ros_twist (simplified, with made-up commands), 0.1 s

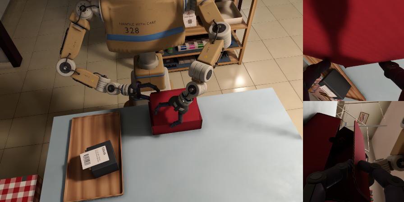R 359 28 117, 34 94 9, -24 0 97, 2, tips 0 -4 144, 0 14 145. L 505 46 98, -2 -58 -81, 50 70 -51, 77, tips 0 49 146, 0 -45 147. Base. Camera 1204 0 1054, -65 0 -76, 8 99 -7

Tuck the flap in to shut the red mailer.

right_twist: {linear: {x: 0.009, y: 0.004, z: -0.012}, angular: {x: 0.02, y: 0.55, z: -0.16}}
right_gripper: {position: 0.000}
right_thumb: {thumb_x: 0.000, thumb_y: 0.000, thumb_z: 0.000}
right_index: {index_x: 0.000, index_y: 0.000, index_z: 0.000}
left_twist: {linear: {x: 0.000, y: 0.000, z: 0.000}, angular: {x: 0.00, y: 0.00, z: 0.00}}
left_gripper: {position: 0.051}
left_thumb: {thumb_x: 0.000, thumb_y: -0.024, thumb_z: -0.005}
left_index: {index_x: 0.000, index_y: 0.039, index_z: -0.010}
cmd_vel: {linear: {x: 0.000, y: 0.000}, angular: {z: 0.00}}
